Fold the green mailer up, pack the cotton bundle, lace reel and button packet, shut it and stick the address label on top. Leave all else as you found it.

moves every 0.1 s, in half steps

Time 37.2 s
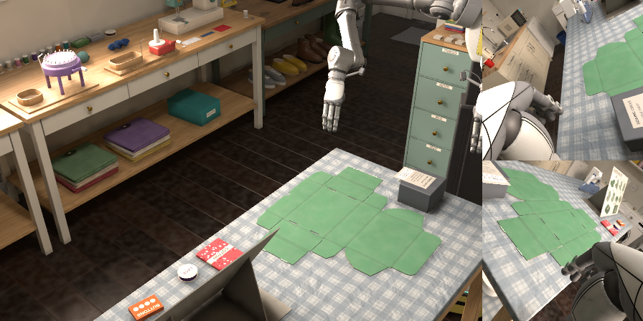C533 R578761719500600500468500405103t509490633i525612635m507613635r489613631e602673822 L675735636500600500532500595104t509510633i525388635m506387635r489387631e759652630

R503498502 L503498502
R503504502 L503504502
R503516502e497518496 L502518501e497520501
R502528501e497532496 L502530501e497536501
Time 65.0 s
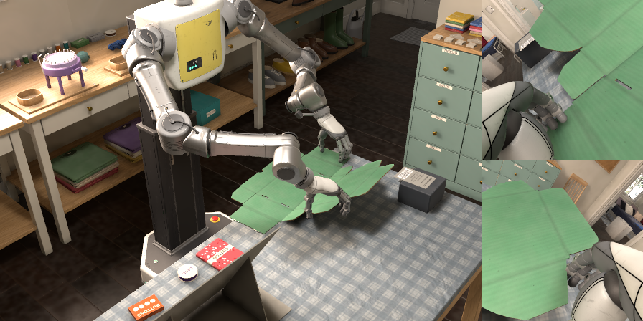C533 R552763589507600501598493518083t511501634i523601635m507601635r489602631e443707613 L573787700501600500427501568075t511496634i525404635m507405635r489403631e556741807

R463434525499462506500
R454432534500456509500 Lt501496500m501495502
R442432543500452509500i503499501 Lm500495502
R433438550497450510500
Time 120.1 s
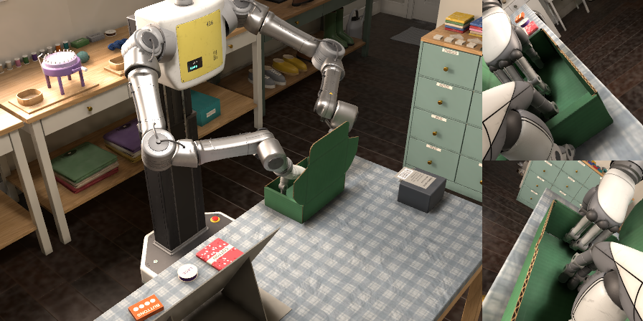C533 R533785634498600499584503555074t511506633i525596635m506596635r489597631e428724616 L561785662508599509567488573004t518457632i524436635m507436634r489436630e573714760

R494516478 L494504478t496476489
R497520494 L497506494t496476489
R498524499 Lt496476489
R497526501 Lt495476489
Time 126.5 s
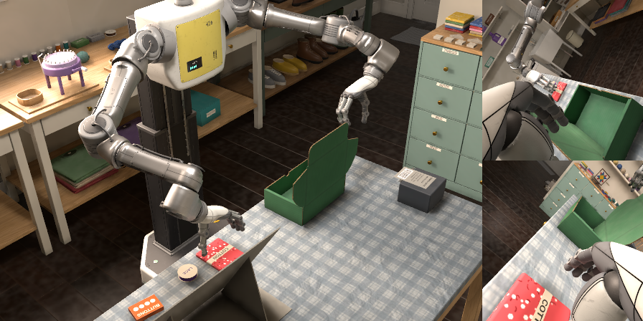C533 R473776569513599494568495573103t508482628i525620630m506620631r489622627e389706609 L583730662502595469591511540060t512487634i525411636m506411636r489411631e581692768

R499528502
R500504504497500501500
hold
hold
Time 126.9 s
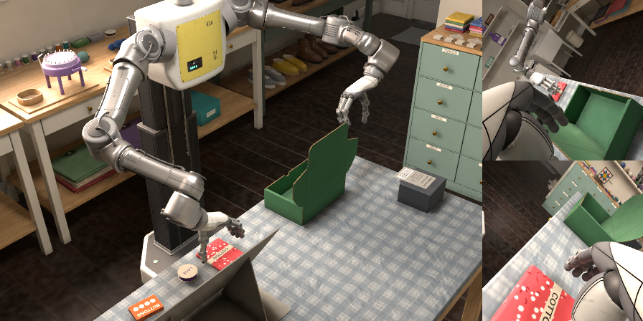C533 R472780569513599494567496574103t508482628i525620630m506620631r489622627e390708609 L583730662502595469591511540060t512487634i525411636m506411636r489411631e581692768

hold
hold
L500498504
hold
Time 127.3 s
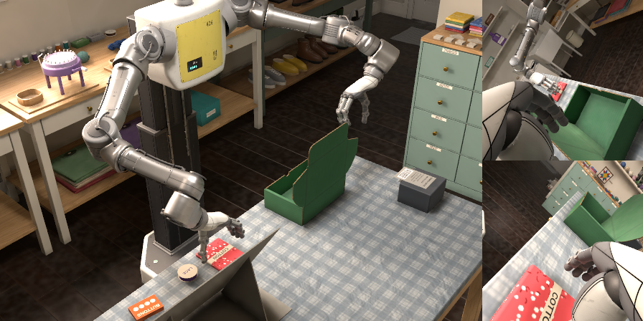C533 R472780569513599493567496574103t508482628i525620630m506620631r489622627e390708609 L583730662502595469591511540060t512487634i525411636m506411636r489411631e581692768

hold
L500498504
hold
R501502503t500501501i500498501m500498501r500497502
R501514503t500504503i500495503m500495503r500494503
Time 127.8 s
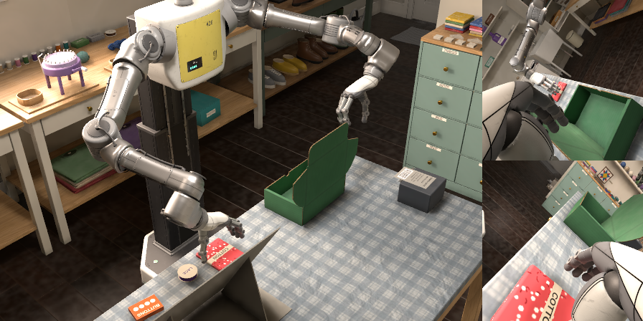C533 R473780569513599493567496574103t508482628i525620631m506620631r489621627e390708609 L583730662502595469591511540060t512487634i525411636m506411636r489411631e581692768

R501528503m500495503r500494503
R499534502t501505503i500495503m500495503r500496502
R498530503t500503500i500498500m500499500r500498501
R500518504t500507501i500496501m500498500
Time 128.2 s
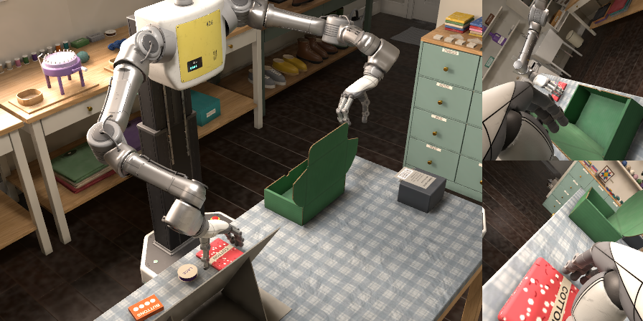C533 R473787569513599494567496574103t508487632i525614634m506614635r489615631e393712610 L583730662502595469591511540060t512487634i525411636m506411636r489411631e581692768

Rt500501501i500501500m500500499
Rt500504501i500499500m500499500
Rt500505501i500498500m500499500r500495501
Rt500507501i500496501m500497501r500494501
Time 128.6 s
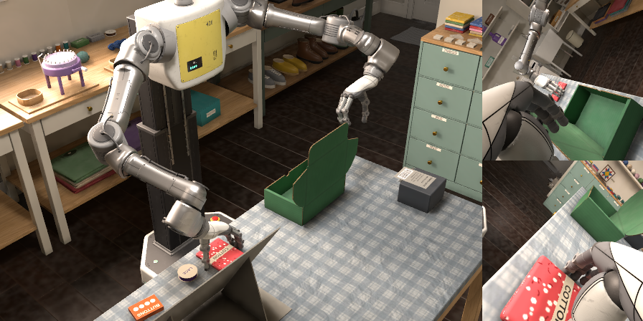C533 R473788569512599493567497574103t509489632i525613634m506614634r489615631e393712610 L583730662502595469591511540060t512487634i525411636m506411636r489411631e581692768

Rt500508503i500497502m500496502
Rt500508503i500497502r500497500
Rt501513503i500491502m500493501r500495500
Rt500512502m500494500r500493500
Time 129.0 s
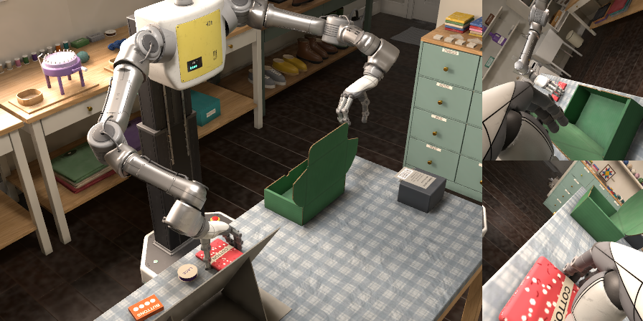C533 R473788569512599493567497574100t509493634i525610636m506609636r489608631e393712610 L583730662502595469591511540060t512487634i525411636m506411636r489411631e581692768

Rt500511502i500493501r500499500
Rt500511501i500496500r500499500
Rt500511502m500499500r500499500
Rt500510502
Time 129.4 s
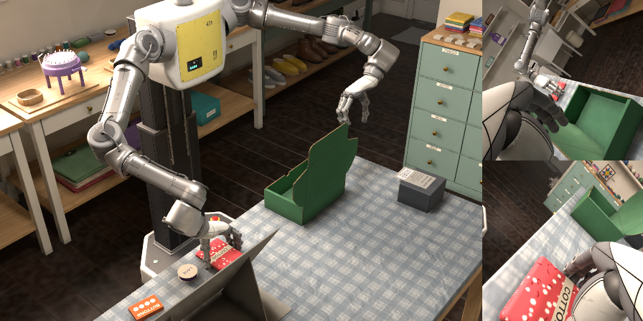C533 R473788569512599493568497574095t509494634i525606636m506606636r489606631e393712610 L583730662502595469591511540060t512487634i525411636m506411636r489411631e581692768

Rt500510502m500498500
R498494503t500510501
R498466503t500510501
R503436506t499508501r500498500
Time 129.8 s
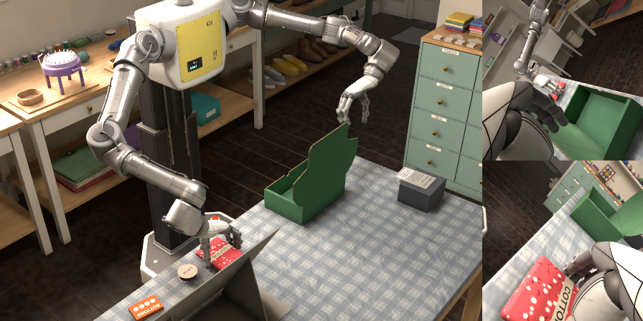C533 R472787569512599493567497574093t510497634i525606635m506606635r489606631e392711610 L583730662502595469591511540060t512487634i525411636m506411636r489411631e581692768

R515426522t499507501e488464489
R531436543t499507501i500496501m500497500
R556452568t499507501r500497501
R573464587t498507501m500497500
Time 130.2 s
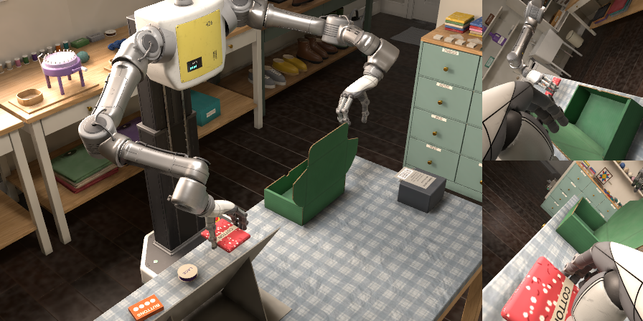C533 R479772577512599493568497574091t510498634i525605636m506605635r489605631e389705608 L583730662502595469591511540060t512487634i525411636m506411636r489411631e581692768

R580470598t498507500
R583472602t498507500r500499500e532506495
R583474602t498507500e542506494
R584476600t498507500i500496500m500497500
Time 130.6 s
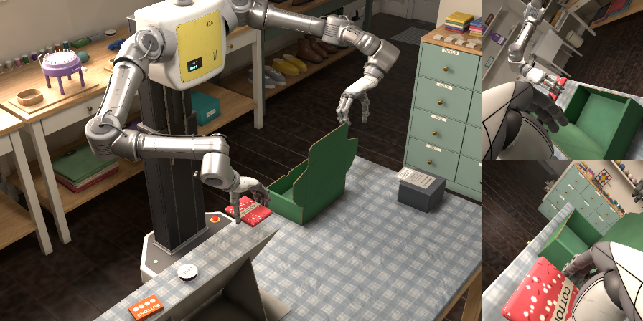C533 R497767598512599493568497574090t510499634i525605636m506605635r489604632e394705607 L583730662502595469591511540060t512487634i525411636m506411636r489411631e581692768

R587482599t498507500
R587488599t498507500i500496500m500496500
R588492597t498508500i500495500m500496500r500498500
R588494596t497509501
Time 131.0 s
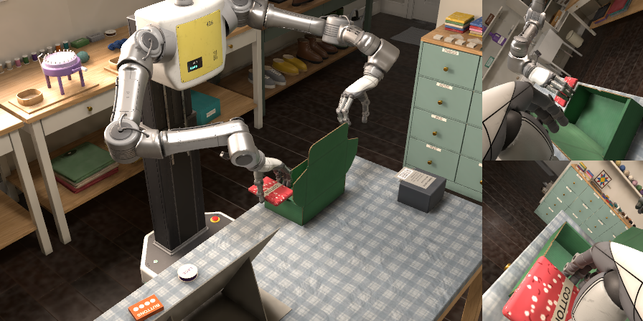C533 R515764618512599493568497574088t510499634i525603635m507603635r489604631e408710608 L583730662502595469591511540060t512487634i525411636m506411636r489411631e581692768

R590498597t497510501i500495501m500495500r500499500
R592500593t497510501
R597504580t497509501r500499500
R594516562t497509500
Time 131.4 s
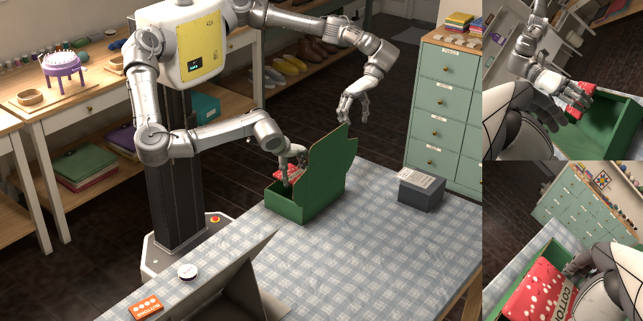C533 R536765637512599493568497574087t510499634i525603636m507602635r489603631e428716612 L583730662502595469591511540060t512487634i525411636m506411636r489411631e581692768

R569542532t497509500
R540564506t496509500
R518576492t496509500
R509576489t496508500r500499500
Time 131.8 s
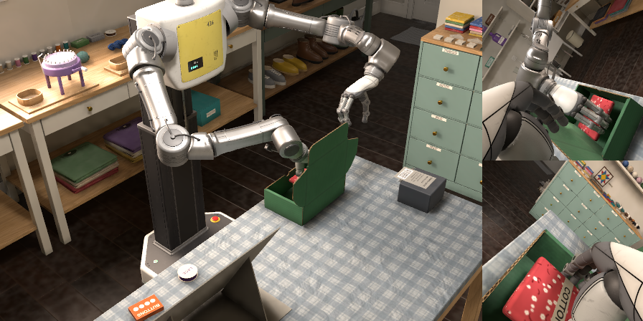C533 R547777641512599494567497574086t510500634i525602636m507602635r489603631e439722619 L583730663502595469591511540060t512487634i525411636m506411636r489411631e581692768

R500562491t496508500
R497544496t496508500
R497522498498500499500t496508500r500499500
Rt495508500
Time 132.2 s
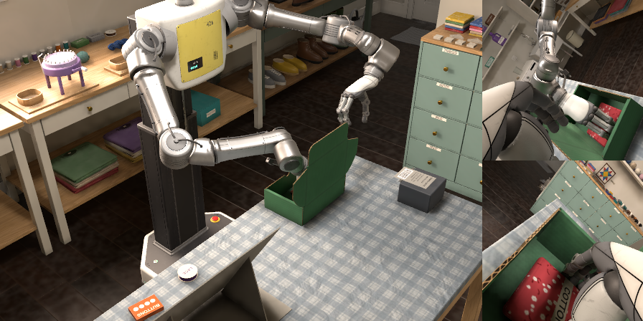C533 R548787640512599493567497574086t510500633i525602636m507602635r489603631e440726622 L583730663502595469591511540060t512487634i525411636m506411636r489411631e581692768

Rt500509501i500495500
Rt500506501i500497500m500497500
Rt500504501i500498500m500498500
Rt500501500i500500501m500499500
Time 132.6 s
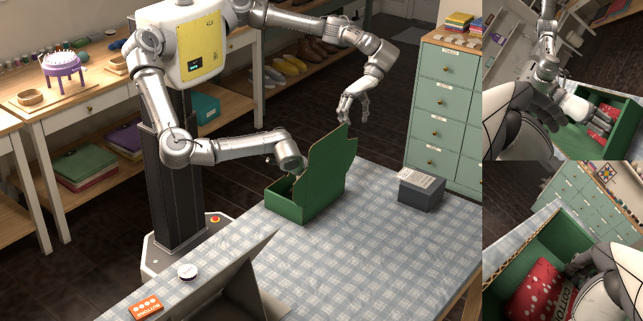C533 R548787640512599493567497574086t510499634i525601636m507602635r489602631e440726622 L583730663502595469591511540060t512487634i525411636m506411636r489411631e581692768

Rt500500499i500501500m500501500r500501500
Rt500499500i500501500
Ri500501500m500501500r500502500
Rt500499500i500502500m500501500r500502500
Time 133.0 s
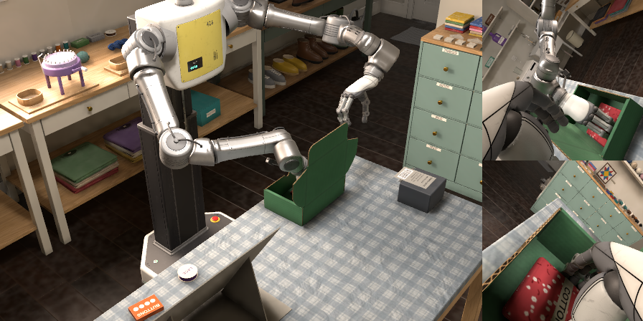C533 R548787640512599493567497574089t510497633i525603636m507603635r489603631e440726622 L583730663502595469591511540060t512487634i525411636m506411636r489411631e581692768

Rt500497500i500504500m500504500r500504500
Rt499493500i500505500m500508500r500507500
Rt499492500i500509498m500508500r500508500
Rt499493498r500505500
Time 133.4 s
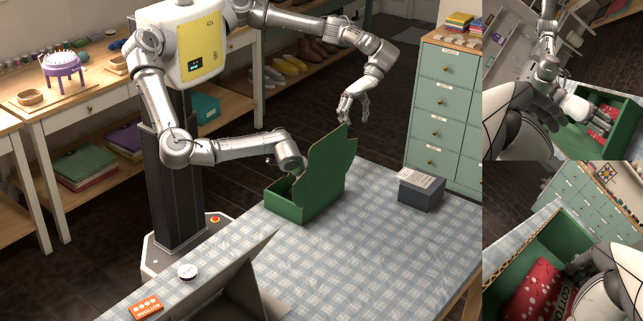C533 R548787640512599493567497574100t509492633i525608636m507609635r489609631e440726622 L583730663502595469591511540060t512487634i525411636m506411636r489411631e581692768

Ri500506498
Ri500501500
R496488503t500502501i500499501
R493452508t500503502i500497501
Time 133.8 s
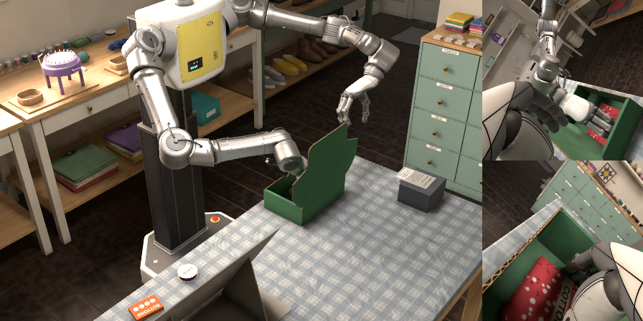C533 R548787640512599493567497574103t508487631i525615634m507612635r489612631e440726622 L583730662502595469591511540060t512487634i525411636m506411636r489411631e581692768

R490414510e494462474
R485398510
R478404506t500501500i500501499m500498500r500498500
R457428483t501505501i500499499m500494500r500495500
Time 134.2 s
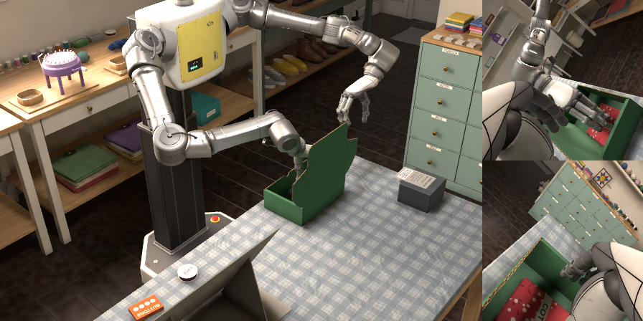C533 R545768642513599493567497574103t509491633i525607636m507612635r489612631e436718616 L583730663502595469591511540060t512487634i525411636m506411636r489411631e581692768

R432456457t501508501i500496499m500491500r500492500
R410480436t501506500i500495498m500490500r500490500
R399492423t501504500i500496498m500495500r500495500
R395498418t501503500i500501499m500496500r500496500
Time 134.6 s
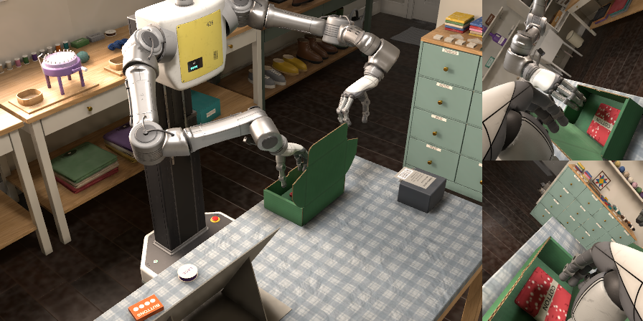C533 R528761629513599493567497574086t510498634i524600635m507601635r489602631e419713609 L583730662502595469591511540060t512487634i525411636m506411636r489411631e581692768

R395500418502504501500t500502500i500499500m500499500
R397502414503512502500t500508501i500495501m500497500
R400504412503522504500t500501500i500498500m500499500
R403506411503534504500t500503500i500498500m500499500e409470502
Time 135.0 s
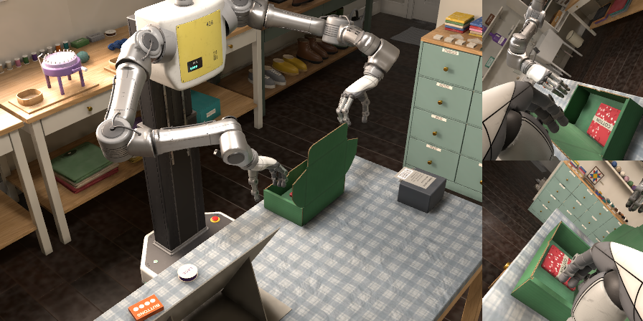C533 R507762611512599493573496568078t511504634i524598636m507599635r489600631e398707608 L583730662502595469591511540060t512487634i525411636m506411636r489411631e581692768

R409508410505544503500t500510500i500495500m500497500e414470507
R410510408505550503500t500499500i500501500m500501500
R410510408505552503500m500501500
R410510408505554503500t499494499
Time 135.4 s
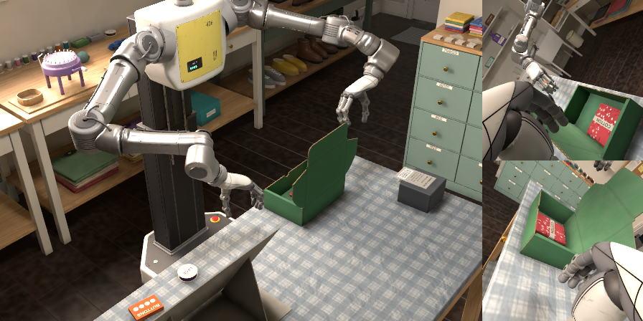C533 R489764594508599494590495542075t511506635i524597636m507598635r489600631e379701610 L583730662502595469591511540060t512487634i525411636m506411636r489411631e581692768

R411510409505554503500
R412510407505552503500
R411510409505552503500
R411510409505554503500
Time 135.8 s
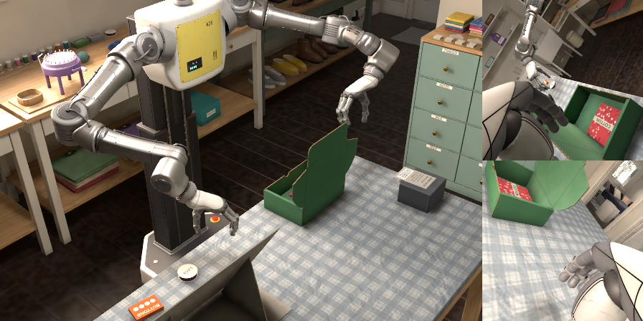C533 R470766573505600497600496504080t511502634i525599636m507599635r489600631e367696613 L583730662502595469591511540060t512487634i525411636m506411636r489411631e581692768

R415512411503552504500e477482508
R423518420503546504500
R439530438503536502500
R464550466502522501500
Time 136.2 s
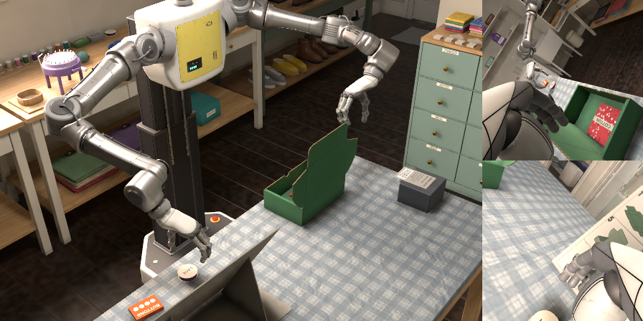C533 R451771553502600500594498466080t511502634i525599636m507599635r489600631e363694615 L583730662502595469591511540060t512487634i525411636m506411636r489411631e581692768

R486560488
R497542501
R503512504497500501500
R502498505
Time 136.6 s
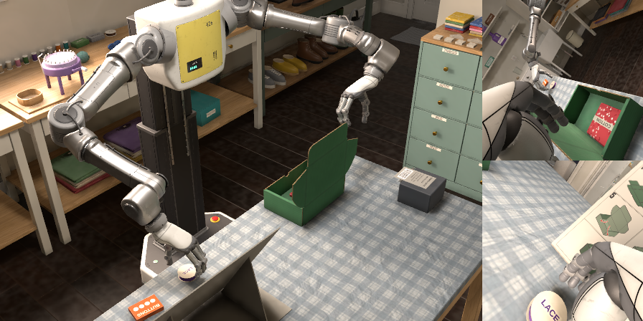C533 R450780551502600500593499462080t511502634i524599636m507599635r489600631e364699616 L583730662502595469591511540060t512487634i525411636m506411636r489411631e581692768

hold
hold
R501500503t500502500
R501514503t501505500i500497500m500496500r500496500
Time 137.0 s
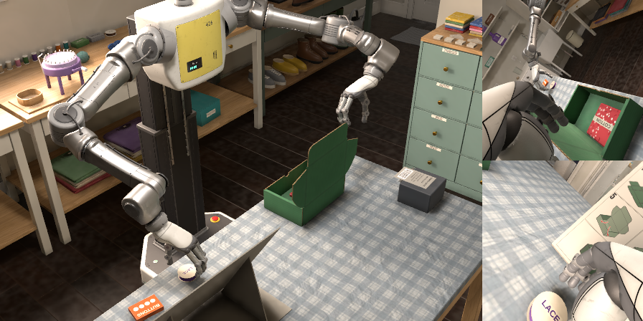C533 R449780551501600499593498462080t511502634i524599636m507599635r489600631e364699616 L583730662502595469591511540060t512487634i525411636m506411636r489411631e581692768

R501528503t501506500i500496500m500495500r500495500
R500534504t501505500i500496500m500495500r500495500
R500532504t500501500i500501500m499500500r500496500
R498518503t500505500i500498500m500499500
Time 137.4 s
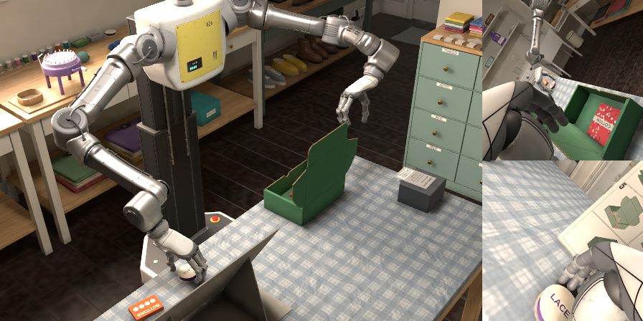C533 R450787551501600500593499462070t512508634i524595636m506595635r489595631e366704616 L583730662502595469591511540060t512487634i525411636m506411636r489411631e581692768

Rt500501500i500499500m500499500r500499500
Rt500502500i501500500m500499500
Rt500507500i500498500m500498500r500496500
Rt501511500i500495500m500497500
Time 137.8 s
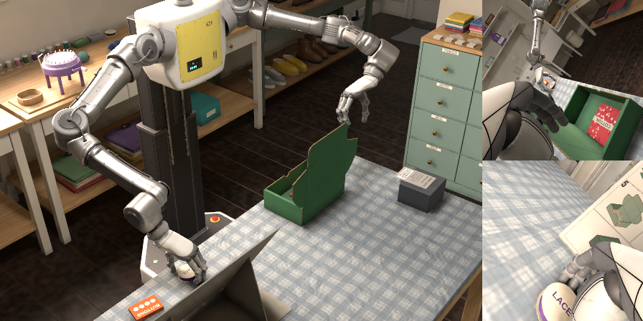C533 R449787551501600500593499462069t512509634i525595636m506594635r489593631e366704616 L583730662502595469591511540060t512487634i525411636m506411636r489411631e581692768

Rt501514500i499494500m500496500
Rt501513500i500495500m500495500r500498500
Rt501511499i500495500m500495500r500496500
Rt500510499i500495500m500495500r500495500
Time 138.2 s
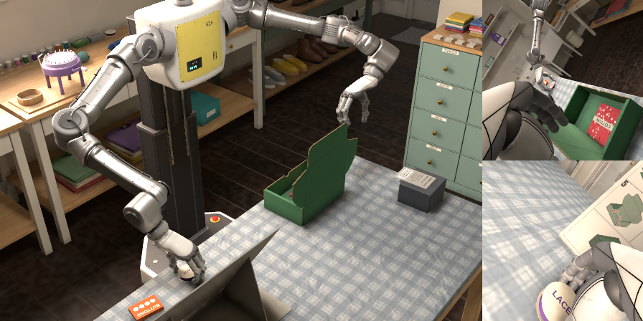C533 R449787551501600500593499462051t514520634i525587636m506588635r489587631e366704616 L583730662502595469591511540060t512487634i525411636m506411636r489411631e581692768

Rt500510499i500494500m500495500r500494500
Rt500509499i500494499m500495499r500495500
R501502503t500509499i500493499m500496499r500496500
Rt500510498m500496499
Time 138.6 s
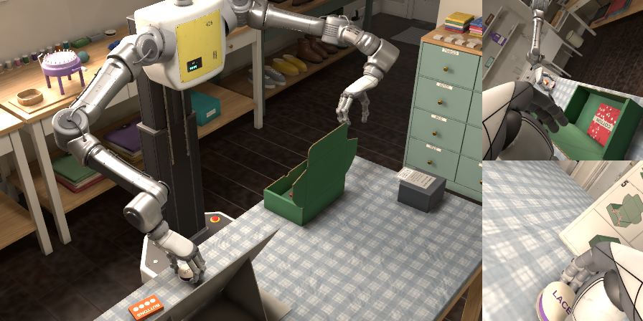C533 R449787551501600500593499462047t514522634i525585635m506585635r489581631e366704616 L583730662502595469591511540060t512487634i525411636m506411636r489411631e581692768

R501498503500500500500t500510499m500497500r500498500
Rt500510499
Rt500511499
Rt500511498m500496499r499499500
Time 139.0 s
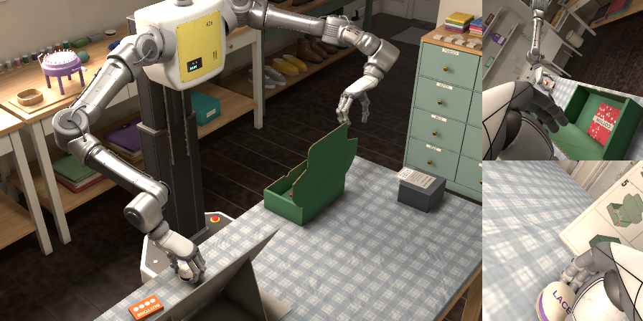C533 R449787551501600500593500462046t514522634i525585635m506584635r489580631e366704616 L583730662502595469591511540060t512487634i525411636m506411636r489411631e581692768

Rt500511498i499494499
Rt500511498
R501474503t500511499m500496500r500499500
R500442504t500511498
